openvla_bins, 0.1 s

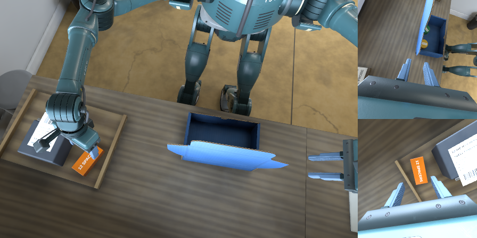R -275 83 716, -13 52 85, -84 -51 18, 69. L 337 118 611, -57 16 80, 18 -93 32, 32. Base. Camera 828, 2 -36 -93

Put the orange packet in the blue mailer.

125 135 141 128 128 132 159 128 128 128 128 128 128 75 128 128 128
